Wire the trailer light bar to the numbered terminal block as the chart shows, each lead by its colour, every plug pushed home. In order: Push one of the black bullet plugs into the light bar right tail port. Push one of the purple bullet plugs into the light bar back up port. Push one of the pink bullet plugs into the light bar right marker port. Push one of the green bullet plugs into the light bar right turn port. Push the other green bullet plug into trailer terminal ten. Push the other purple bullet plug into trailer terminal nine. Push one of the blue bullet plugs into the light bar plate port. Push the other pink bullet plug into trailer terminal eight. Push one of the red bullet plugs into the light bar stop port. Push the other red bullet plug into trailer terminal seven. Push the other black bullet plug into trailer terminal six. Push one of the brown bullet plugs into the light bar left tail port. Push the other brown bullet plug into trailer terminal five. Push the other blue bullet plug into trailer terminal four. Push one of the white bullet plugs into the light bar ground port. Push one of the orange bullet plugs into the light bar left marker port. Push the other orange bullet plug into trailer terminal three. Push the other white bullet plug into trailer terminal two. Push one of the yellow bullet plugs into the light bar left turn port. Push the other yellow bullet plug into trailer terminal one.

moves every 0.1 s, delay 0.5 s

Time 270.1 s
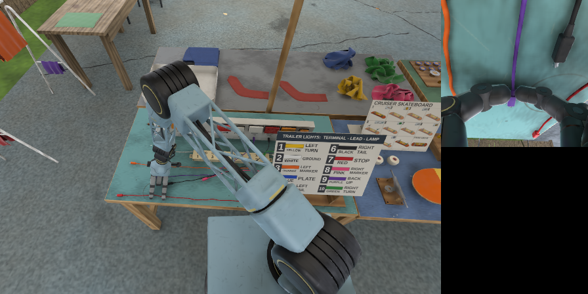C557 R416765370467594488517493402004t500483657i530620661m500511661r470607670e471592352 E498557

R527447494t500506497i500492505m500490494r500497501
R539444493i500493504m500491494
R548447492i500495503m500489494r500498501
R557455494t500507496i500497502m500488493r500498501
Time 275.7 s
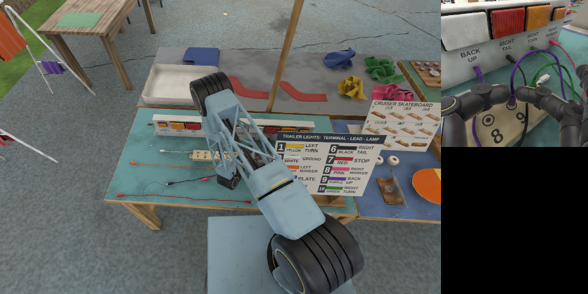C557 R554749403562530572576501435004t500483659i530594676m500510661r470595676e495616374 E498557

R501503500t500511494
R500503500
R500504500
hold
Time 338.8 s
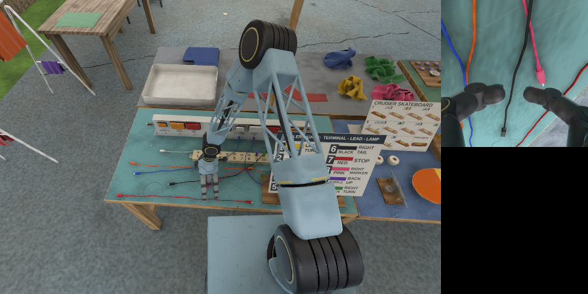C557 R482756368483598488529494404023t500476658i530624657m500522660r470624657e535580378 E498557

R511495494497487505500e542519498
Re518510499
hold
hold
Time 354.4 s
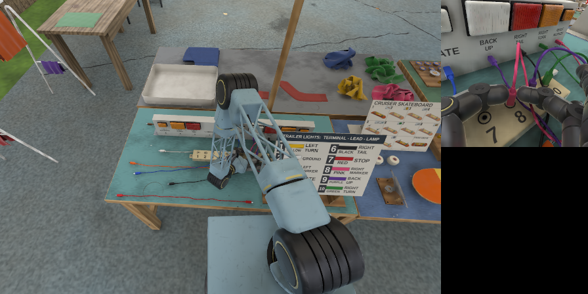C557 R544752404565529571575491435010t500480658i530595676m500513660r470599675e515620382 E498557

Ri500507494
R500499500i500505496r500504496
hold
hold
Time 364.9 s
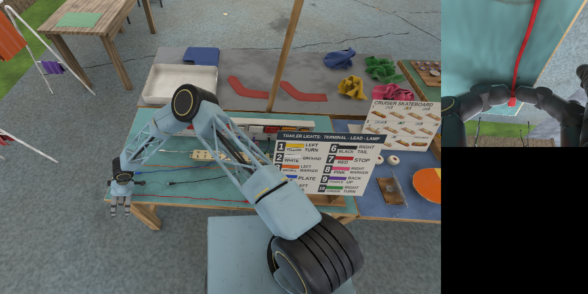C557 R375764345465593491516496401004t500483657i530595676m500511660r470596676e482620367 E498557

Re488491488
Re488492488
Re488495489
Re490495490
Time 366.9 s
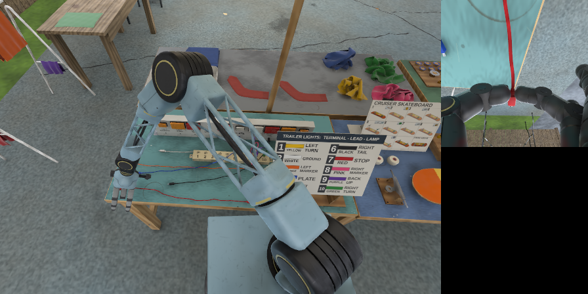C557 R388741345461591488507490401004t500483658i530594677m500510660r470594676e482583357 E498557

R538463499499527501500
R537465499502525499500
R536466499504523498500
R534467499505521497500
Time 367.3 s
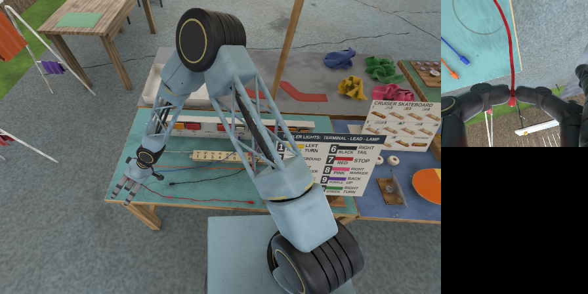C557 R405720346446584493471474408004t500483658i530594677m500510661r470594676e498561355 E498557

R533470501505519495500e496464441
R532473502506518494500e500469447
R532475502506517494500e504474453
R532479505505516493500e502479457
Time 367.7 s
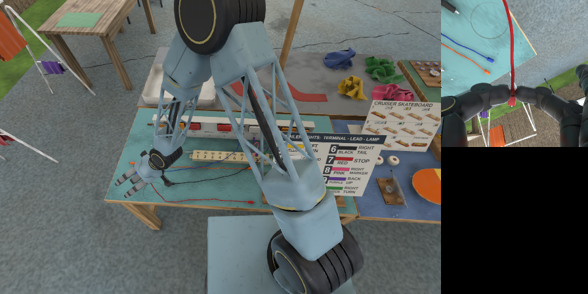C557 R420705346445583512440471425004t500483658i530594677m500510661r470594676e501540339 E498557

R532482509505515493500e498482457
R532485511504515492500e494486457
R534487514504517492500e492490460
R538490519503518491500
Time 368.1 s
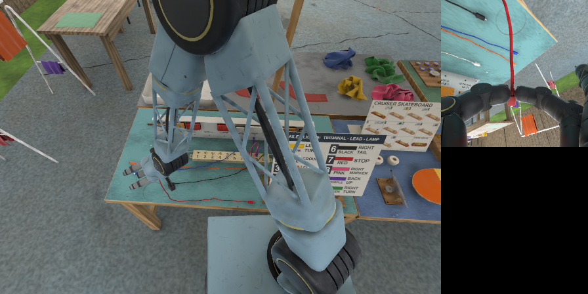C557 R434693347455583531421479442004t500483658i530594677m500510661r470594676e501525317 E498557

R536494520502517492500
R522497513501511495500
hold
Rm500485490
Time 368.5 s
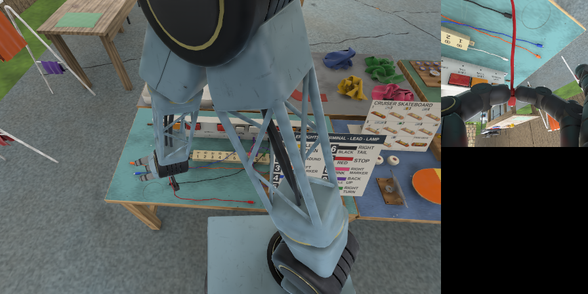C557 R447685351470584544410489459004t500483658i530594677m500510661r470594676e502518302 E498557

R501501500501500499500t500507496m500489493
Rt500505497m500492495
hold
hold
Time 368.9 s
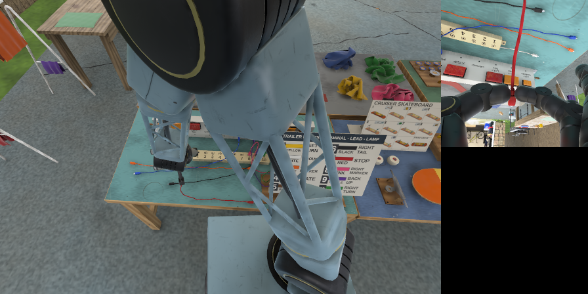C557 R460682358487585551403498478004t500483658i530594677m500510661r470594676e500516292 E498557

hold
R500500501
hold
R501499501
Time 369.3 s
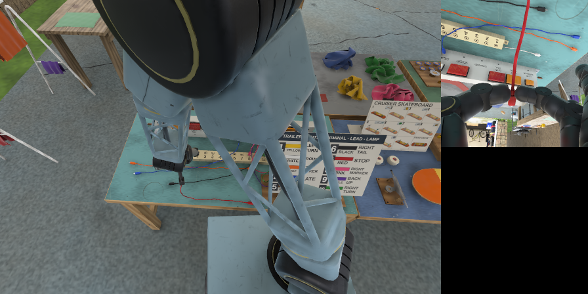C557 R461682358488585552402500478004t500483658i530594677m500510661r470594676e499516292 E498557

hold
hold
R500500500
hold
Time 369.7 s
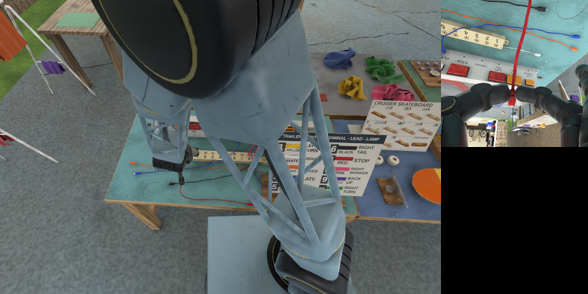C557 R461682358488585552402500479004t500483658i530594677m500510661r470594676e499516292 E498557

R508503506499501500500
R519507515499502501500
R530511524498503502500e509504528
R536514530497504504500e510506532
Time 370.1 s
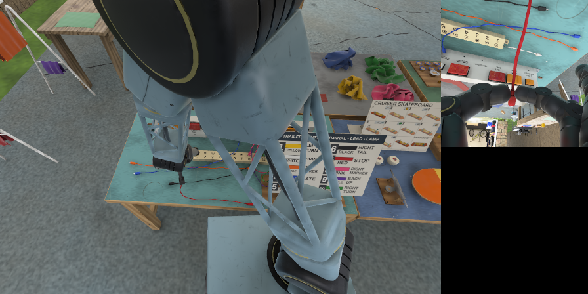C557 R461682358488585552402500479004t500483658i530594677m500510661r470594676e499516292 E498557

R538516531496505504500e511507534
R536519530495506504500e511511539
R534522530495506504500e512513543
R532525531496506505500e513517546
R532530533496506506500t500506497i500501499m500491495e513522550
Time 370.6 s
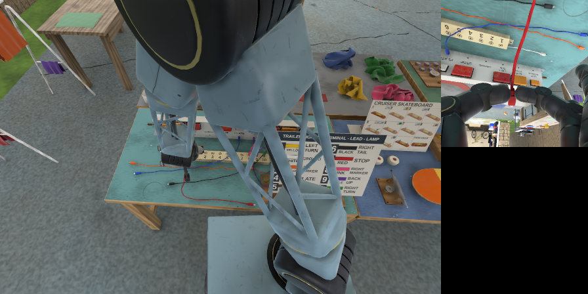C557 R467685363489585551402498481004t500483658i530594677m500510661r470594676e501517298 E498557

R532535535496507506500t500507496m500489493e513528554
R532542537496506505500t500508496m500488493e510535557
R531548539497505504500t500509495m500486492e510542559
R528553540498503503500m500485490e511548559
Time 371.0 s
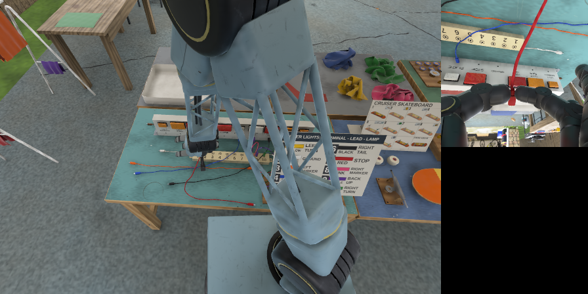C557 R481692375488588547401492489004t500483658i530594677m500510661r470594676e505521313 E498557

R524555539t500510494m500484490e511552557
R518557538
R512558536
R507560535
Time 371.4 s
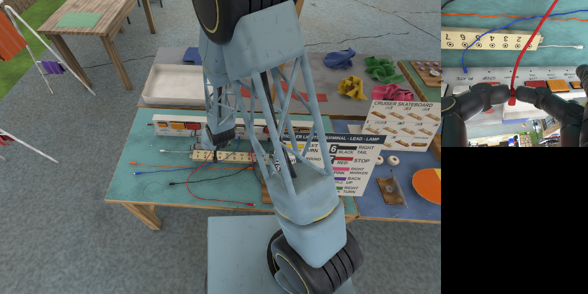C557 R493706389485589543401484499004t500483658i530595676m500510661r470594676e509532334 E498557

R505559535
R504554533
R502543529
R500529521
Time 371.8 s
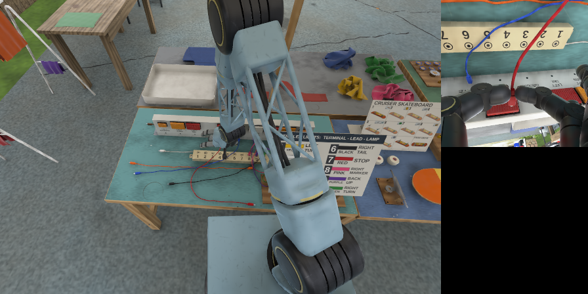C557 R503728405484590541402482502004t500483658i530595676m500510661r470594676e513552356 E498557

R499513510
hold
Rt500507496i500499501m500488493
Rt500505497m500492495r500499500
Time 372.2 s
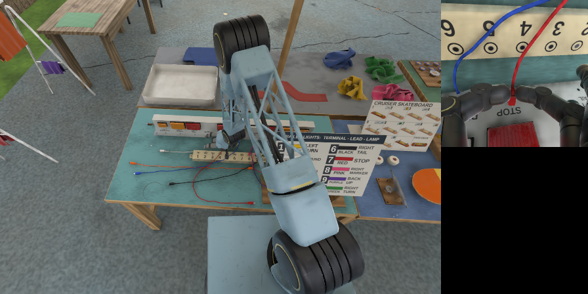C557 R506752418484590541402482502004t500483658i530595676m500510661r470594676e514575371 E498557

hold
Rr500501500
Rr500501500
hold
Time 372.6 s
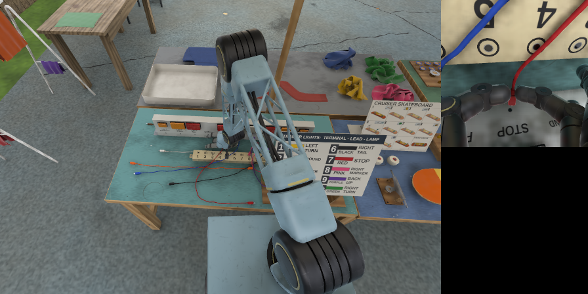C557 R506760424484590541402482502004t500483658i530595676m500510661r470594676e515584375 E498557

R499499500
hold
hold
hold
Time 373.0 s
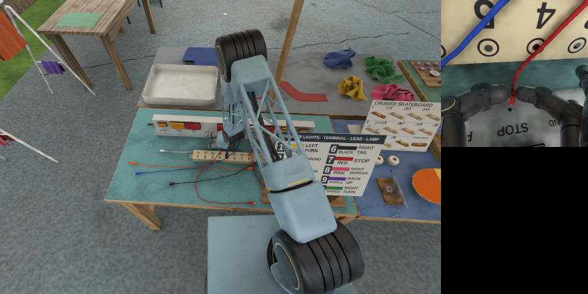C557 R506759424484590542402482502004t500483658i530594677m500510661r470594676e515584375 E498557

R502498503500500498500
R503496506499501497500
R502497507499501497500
R501500506
R500502506
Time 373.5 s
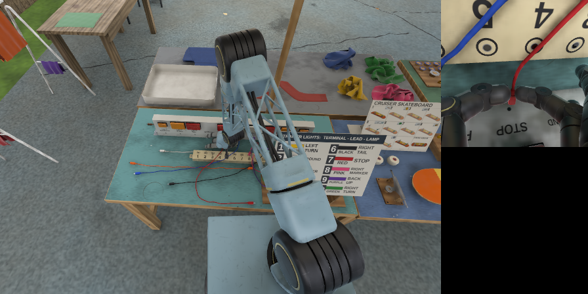C557 R505759424484590542402482502004t500483658i530594677m500510661r470594676e515583375 E498557

R500502505
R500501503
hold
hold
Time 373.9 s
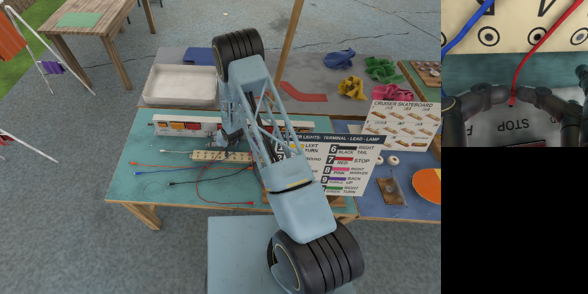C557 R506759426487590541401485503004t500483658i530594677m500510661r470594676e513583374 E498557

hold
R501500501
R501500504
R501499507
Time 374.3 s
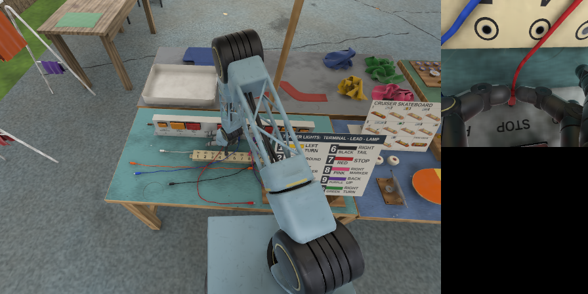C557 R506759428488590541401485503004t500483658i530594677m500510661r470594676e513584374 E498557

R501499508t500506497i500501499m500491495
R501499508t500507496m500489493
Rm500487493
R500500507501499500500t500508495m500486492
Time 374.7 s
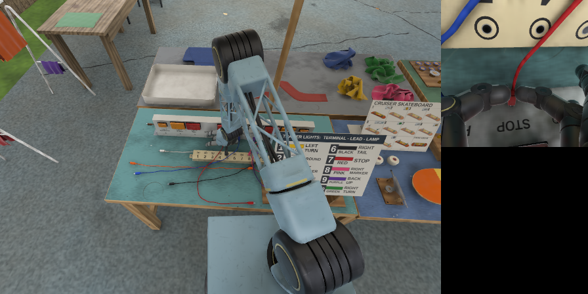C557 R506759428488590541401485503004t500483658i530594677m500511661r470594676e513584374 E498557

R500500507501496500500t500509495m500485491
R501500507502494501500t500510494m500484490
R501500507502492501500
R501500507501493500500
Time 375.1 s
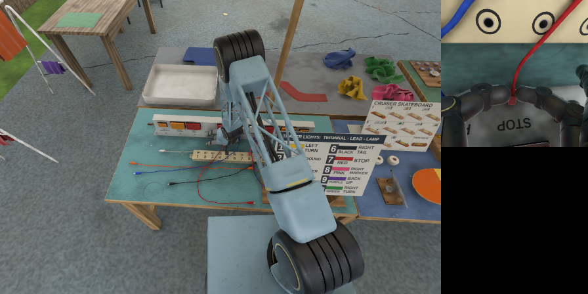C557 R507759429487591541401485502004t500483658i530595676m500511661r470595676e514584375 E498557

R499500508
hold
hold
R499501506
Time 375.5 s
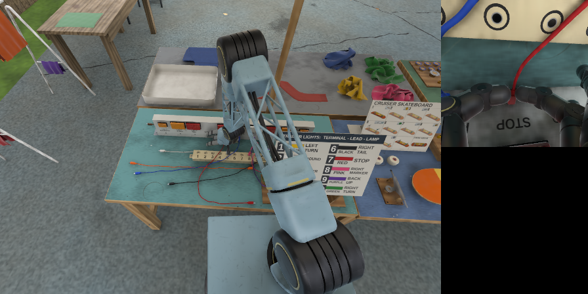C557 R507759430485590541401485495004t500483658i530595676m500511661r470594676e516584376 E498557

hold
hold
R499500501500496500500t500505498m500491496
R499500501500493500500t500501500m500499500
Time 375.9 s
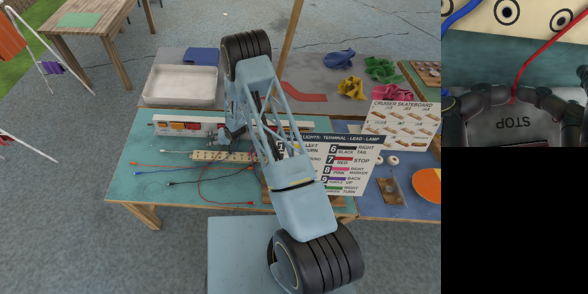C557 R507759431483590541401486491004t500483658i530595676m500511660r470594676e518584376 E498557

R499500501500494501500t500499500m500501500
hold
Rt500498500m500501500
Rm500501500
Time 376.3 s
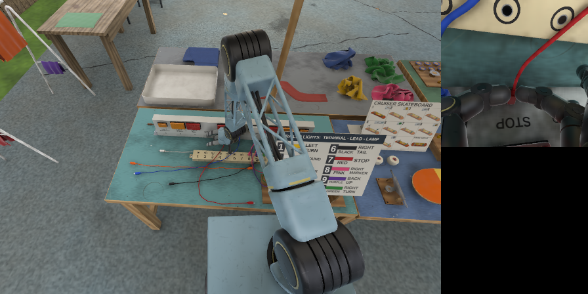C557 R507759431483590541401486491004t500483658i530595676m500511661r470594676e518584377 E498557

Rt500494500i500502499m500505500r500502499
Rt500490500i500515492m500512499r500515492
Rt500492500i500517491r500517491
Rt500497500i500516490m500506499r500517490
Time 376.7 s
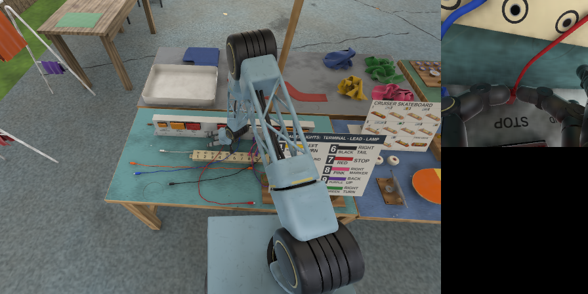C557 R506759430480589540402485484007t500482658i530595676m500512661r470594676e522584377 E498557

Rt500501500i500515489m500501500r500515489
R501501500t500502500i500513490r500513490
Rt500502500i500509493r500510492
Ri500505496
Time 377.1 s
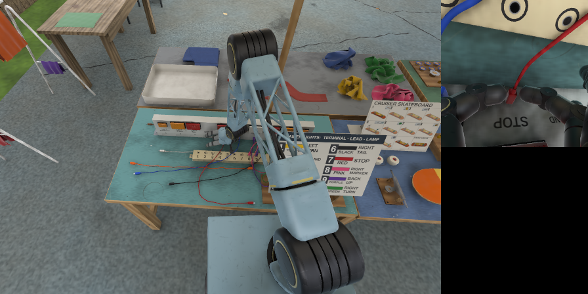C557 R506759431480589540402485484020t500475658i530603672m500519660r470602673e522584377 E498557

hold
hold
R503489494r500501499
R505476488
